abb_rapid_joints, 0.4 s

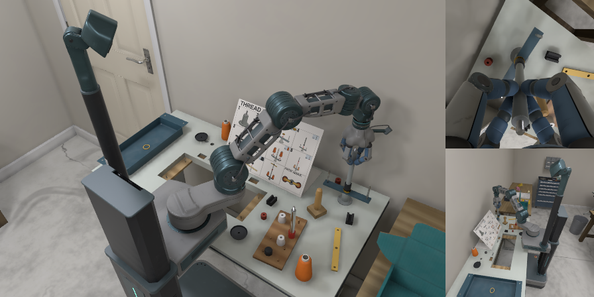R joints 27 9 38 64 1 78 154, 596 -352 228, -1 0 -100, -98 17 1, 12, tips 0 -15 156, 15 0 156, 0 15 156, -15 0 156. Torso joints 580. Base. Camera -483 -707 1206, 56 52 -65, 64 -76 -7
MoveAbsJ [26.7,8.6,38.2,64.1,1.2,77.9,153.6], vmax, fine, tool0;
g_MoveTo 11.7;
Set_thumb [0.0,-15.2,155.7];
Set_index [15.4,0.0,156.0];
Set_middle [0.0,15.5,156.3];
Set_ring [-15.2,0.0,156.2];
Set_torso [579.8];
Set_base [0.0,0.0,0.0];

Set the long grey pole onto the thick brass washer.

MoveAbsJ [31.1,2.5,37.5,65.5,1.6,77.1,113.1], vmax, fine, tool0;
g_MoveTo 20.2;
Set_thumb [0.0,-19.7,155.9];
Set_index [19.8,0.0,156.3];
Set_middle [0.0,19.9,156.5];
Set_ring [-19.7,0.0,156.4];
Set_base [0.1,0.0,0.0];
